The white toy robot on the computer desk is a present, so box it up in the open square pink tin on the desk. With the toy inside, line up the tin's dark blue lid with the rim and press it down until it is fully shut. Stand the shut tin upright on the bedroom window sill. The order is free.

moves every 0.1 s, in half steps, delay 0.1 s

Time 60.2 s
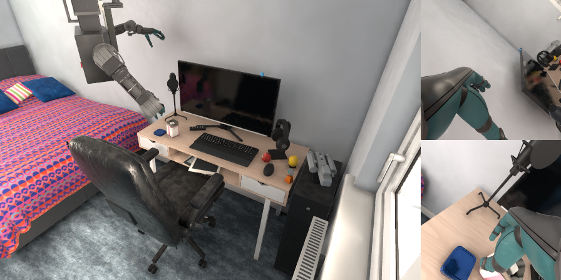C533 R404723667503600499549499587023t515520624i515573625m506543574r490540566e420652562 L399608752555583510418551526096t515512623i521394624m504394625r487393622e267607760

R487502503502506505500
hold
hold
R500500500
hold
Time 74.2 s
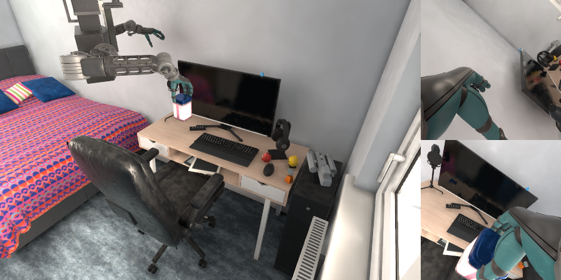C533 R462629539499600501557500582075t514502625i521592626m504593625r488593622e363581502 L399608752555583510418551526096t515512623i521394624m504394625r487393622e267607760

R463470396500496500500
R460472399
R454474400499496502500t502539495
R450476400
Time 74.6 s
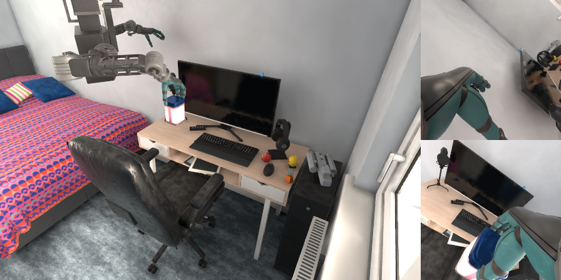C533 R454623518499600501556500583075t514502625i521592626m504593625r488593622e355581503 L399608752555583510418551526096t515512623i521394624m504394625r487393622e267607760

R446480403500496500500
R443482404
R445482409498496499500
R449482416
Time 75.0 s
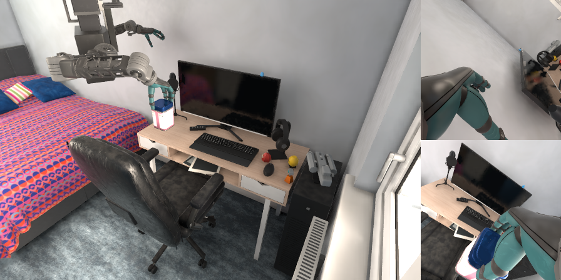C533 R443619498499600501554499584075t514502625i521592626m504593625r488593622e350582503 L399608752555583510418551526096t515512623i521394624m504394625r487393622e267607760

R458486432
R470490449499498502500
R484494474
R496496491
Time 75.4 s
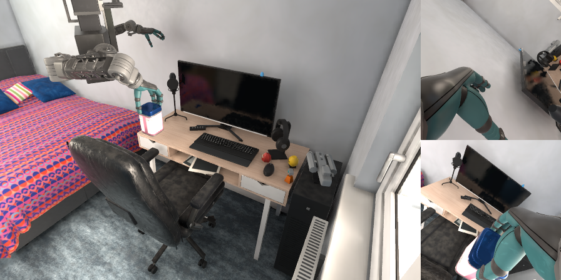C533 R435617485499600501552500585075t514502625i521592626m504593625r488593622e350582504 L399608752555583510418551526096t515512623i521394624m504394625r487393622e267607760

hold
hold
hold
B502497500
B505493500
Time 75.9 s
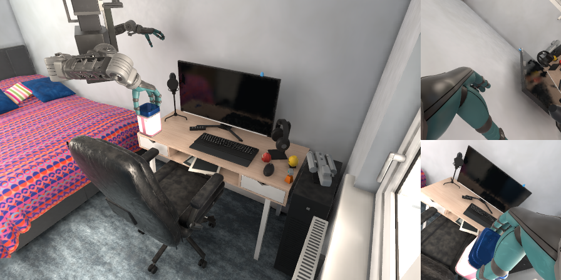C533 R435617485498600501552500586075t514502625i521592626m504593625r488593622e350582504 L399608752555583510418551526096t515512623i521394624m504394625r487393622e267607760

B509487500
B512482500
B516477500
Rt503539495r500494500 B519472500
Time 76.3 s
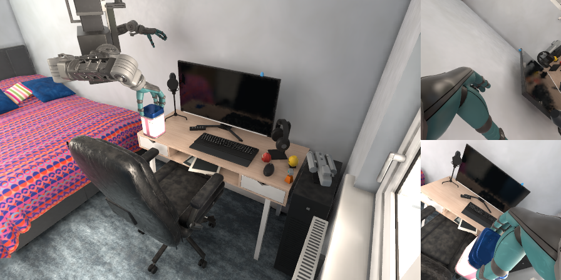C533 R442617480498600501552500585075t514502625i521592626m504593625r488593622e357582499 L406608747555583510418551526096t515512623i521394624m504394625r487393622e274607756

B522467500
B526463500
B529458499
B531454499
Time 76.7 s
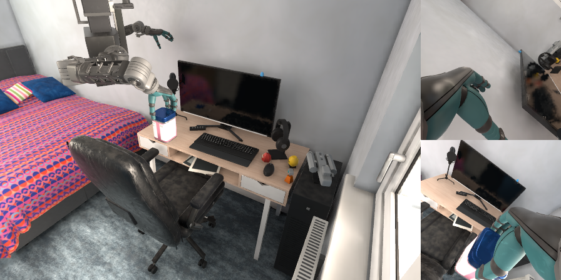C533 R457617471498600501552500585075t516502625i520593626m504593625r487592621e372582490 L422608738555583510418551526096t515512623i521394624m504394625r487393622e289607747

B534451500
B537448500
B538444500
Rt500539495i500479500 B540441500
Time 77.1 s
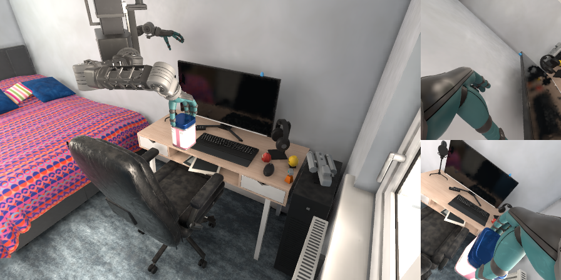C533 R479617458498600501552500585075t516502625i520593626m504593625r487592621e394582476 L444608725555583510418551527096t515512623i521394624m504394625r487393622e312607733

B542440500
B543438499
B543437499
B544436500
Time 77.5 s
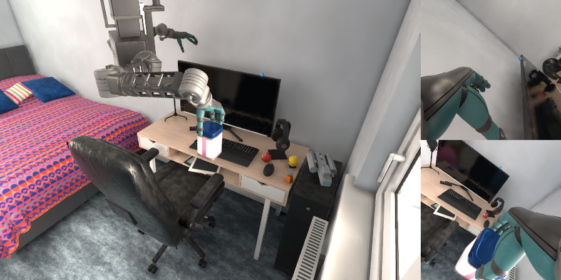C533 R505617441498600501552500585075t515502625i521593626m504593625r487592621e420582461 L470608708555583510418551527096t515512623i521394624m504394625r487393622e338607718

B544436500
B544435500
B544436499
B544437500
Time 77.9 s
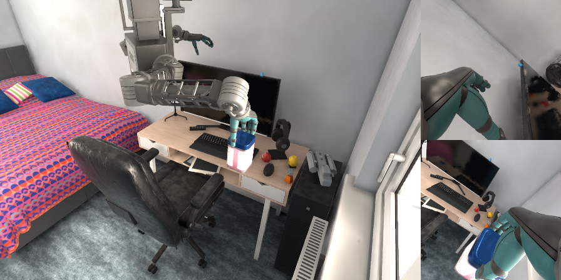C533 R532617425498600501552500585075t515502625i521593626m504593625r487592621e448582444 L497608692555583510418551527096t515512623i521394624m504394625r487393622e365607701

B543439500
B541441500
B539443499
B538445499
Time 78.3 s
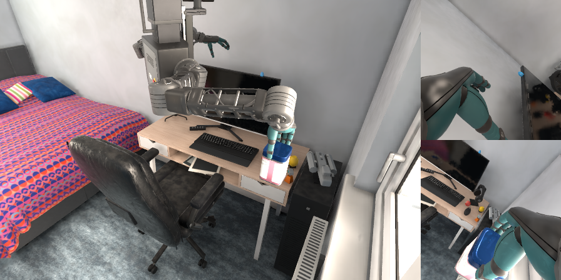C533 R558617409498600501552500585075t515502625i521593626m504593625r487592621e473582428 L523608676555583510418551527096t515512623i521394624m504394625r487393622e391607686

Rt499539495 B536448500
B533452500
B531456500
B528460500
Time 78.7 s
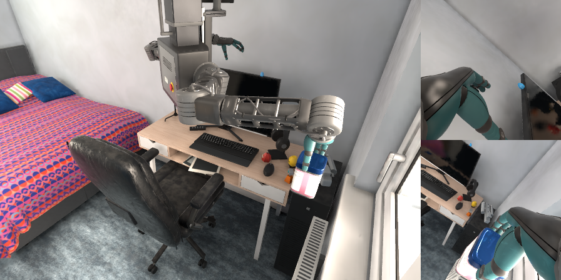C533 R579617396498600501552500585075t514502625i521593626m504593625r487593621e494582416 L544608664555583510418551527096t515512623i521394624m504394625r487393622e412607673

B525464500
B521469500
B518474500
B515479500
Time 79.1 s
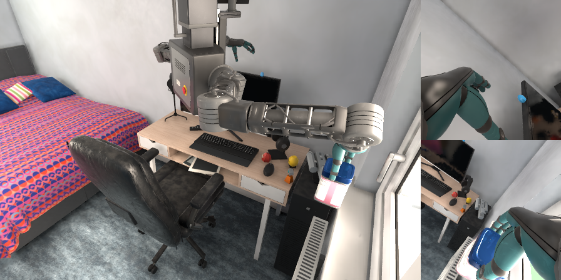C533 R592617388498600501552500585075t514502625i521593626m504593625r487593621e508582407 L558608655555583510418551527096t515512623i521394624m504394625r487393622e426607665

B511484500
B507490500
B504495500
hold
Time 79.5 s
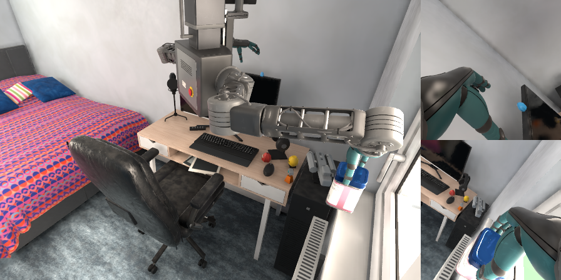C533 R597617385498600501552500585075t514502625i521593626m504593625r487593621e512582405 L563608652555583510418551527096t515512623i521394624m504394625r487393622e430607662

hold
hold
hold
Rt502539495m501490499
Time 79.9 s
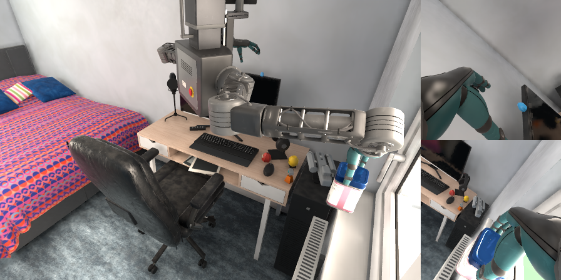C533 R597617385498600501552500585075t514502625i521593626m504593625r487593621e513582404 L563608652555583510418551527096t515512623i521394624m504394625r487393622e431607662

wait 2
R505514503
R509534505499498497500
R509558505
R504570502
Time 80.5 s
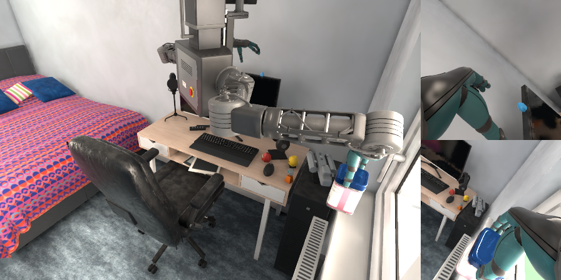C533 R599621386499600500552500586075t515502625i521593626m504593625r487593621e513585404 L563608652555583510418551527096t515512623i521394624m504394625r487393622e431607662

R500564500
R500548500
R500524500
R500508500
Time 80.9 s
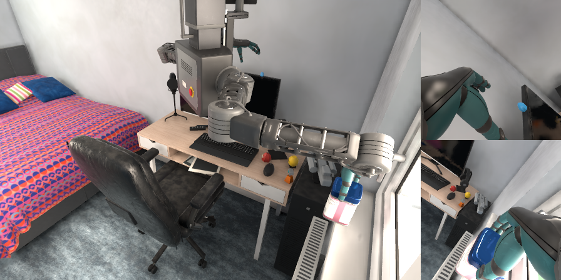C533 R599634386499600500551500586075t515502625i521593626m504593625r488593621e512588404 L563608652555583510418551527096t515512623i521394624m504394625r487393622e431607662

hold
hold
R518504487
R538512474
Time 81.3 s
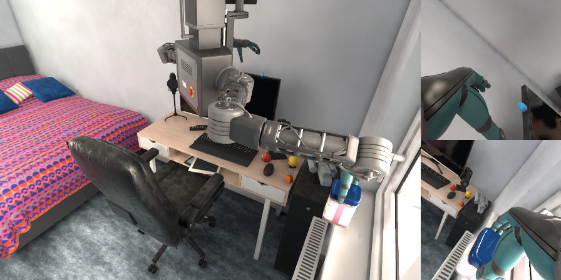C533 R599634386499600500551500586075t515502625i521593626m504593625r488593621e512588404 L563608652555583510418551527096t515512623i521394624m504394625r487393622e431607662

R552516468
R552518468499502502500
R546522472
R538526479
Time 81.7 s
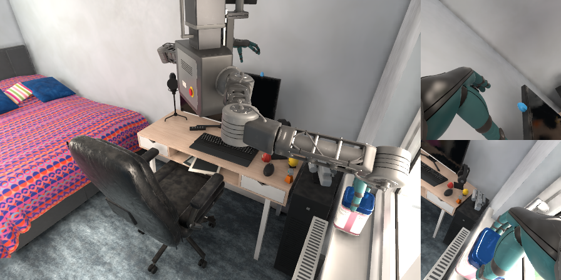C533 R609638379498600501552500585075t515502625i521593626m504593625r488593621e526590402 L563608652555583510418551527096t515512623i521394624m504394625r487393622e431607662

R522528489
R507526495
R501516498
hold
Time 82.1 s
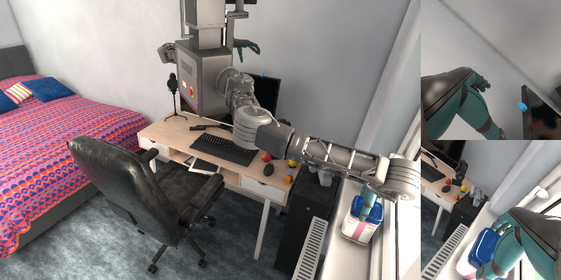C533 R612643377498600500552501585075t515502625i521593626m504593625r488593621e530591402 L563608652555583510418551527096t515512623i521394624m504394625r487393622e431607662

hold
hold
hold
R500502500
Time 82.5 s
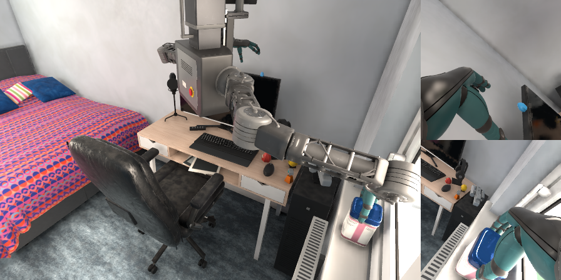C533 R613644377498600500552501585075t515502625i521593626m504593625r488593621e530591402 L563608652555583510418551527096t515512623i521394624m504394625r487393622e431607662

R500506500
R500508500
R500508500
R500510500
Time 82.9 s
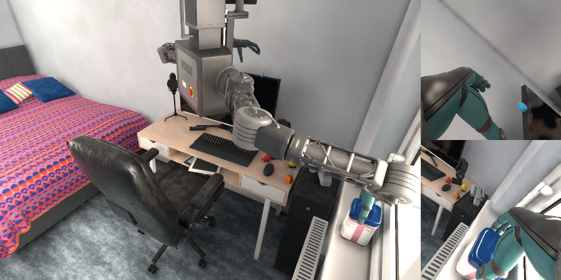C533 R613646377499600500552501585075t515502625i521593626m504593625r488593621e530591402 L563608652555583510418551527096t515512623i521394624m504394625r487393622e431607662

R500498500
hold
hold
hold
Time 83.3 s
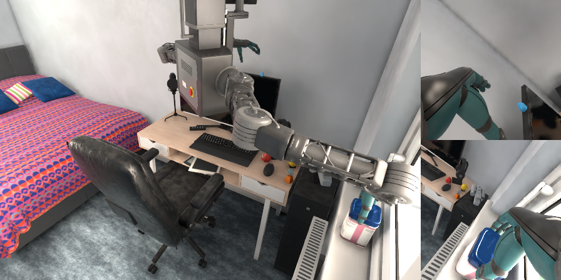C533 R613646377498600500552501585075t515502625i521593626m504593625r488593621e530591402 L563608652555583510418551527096t515512623i521394624m504394625r487393622e431607662

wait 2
R500500500t501532497i499483500m500492499
Rt500512500i500494500m500497500r500498500
Rt500499500i500501500m500501500r500501500
Rt500497500i500503500m500503500r500503500
Rt500496500i500504501m500505500r500505500
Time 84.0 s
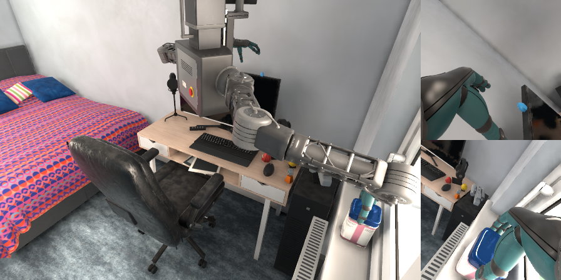C533 R613646377499600500552501585079t515500624i521594626m504594625r488594621e530591402 L563608652555583510418551527096t515512623i521394624m504394625r487393622e431607662

Rt500487498i500509499m500512500r500511500
Ri500508498r500508500
Rt500492499i500506498r500506500
Rm500501500r500503500
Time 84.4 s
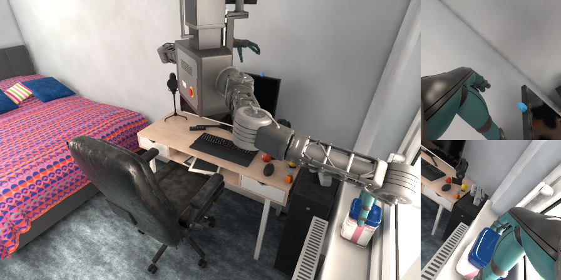C533 R613646377499600500552501585096t515488623i521604625m504606625r487604621e530591402 L563608652555583510418551527096t515512623i521394624m504394625r487393622e431607662

hold
hold
hold
R497470501
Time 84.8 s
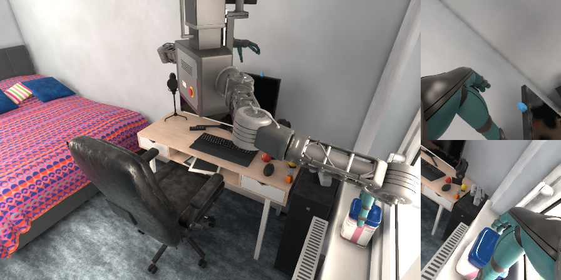C533 R613646377499600500552501585096t515487623i521606624m504606625r487607621e530591402 L563608652555583510418551527096t515512623i521394624m504394625r487393622e431607662

R488444505
R466438519
R441450533
R420468547
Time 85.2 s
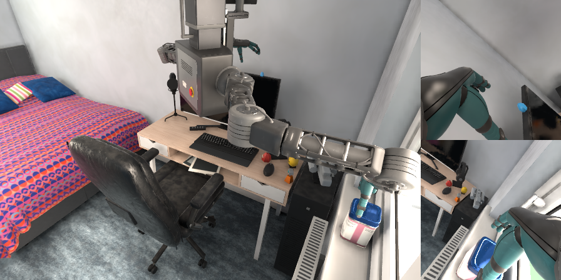C533 R606635381499600500552501585096t515487623i521606624m504606625r487607621e521589402 L563608652555583510418551527096t515512623i521394624m504394625r487393622e431607662

R413480552
R412490554
R418492550
R434494541
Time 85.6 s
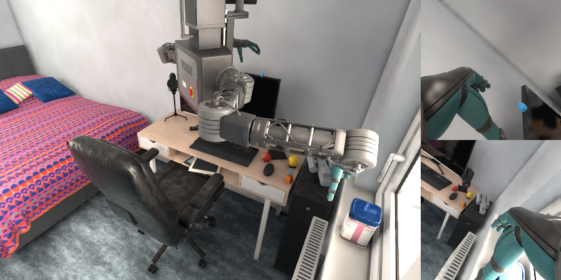C533 R589632391499600499552501585096t515487623i521606624m504606625r487607621e500588407 L563608652555583510418551527096t515512623i521394624m504394625r487393622e431607662

R454494528
R477496515
hold
R499500502
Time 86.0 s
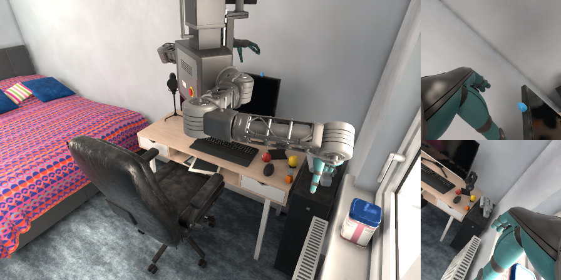C533 R583631395499600500552501585096t515487623i521606624m504606625r487607621e494588410 L563608652555583510418551527096t515512623i521394624m504394625r487393622e431607662

hold
hold
hold
hold
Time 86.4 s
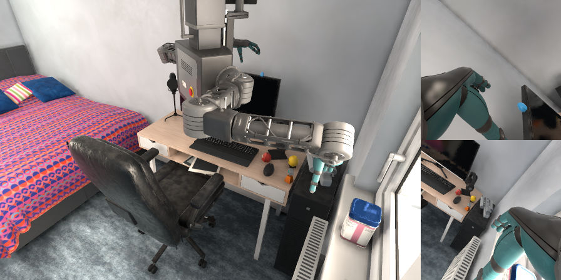C533 R583631395499600500552501585096t515487623i521606624m504606625r487607621e494588410 L563608652555583510418551527096t515512623i521394624m504394625r487393622e431607662

hold
hold
hold
hold
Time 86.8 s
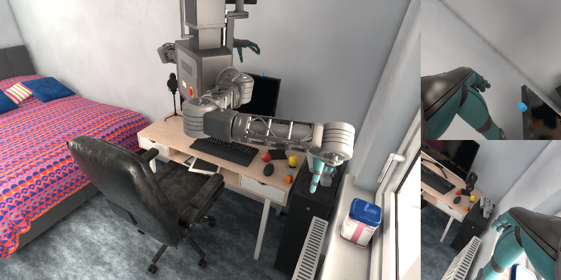C533 R583631395499600500552501585096t515487623i521606624m504606625r487607621e494588410 L563608652555583510418551527096t515512623i521394624m504394625r487393622e431607662

done
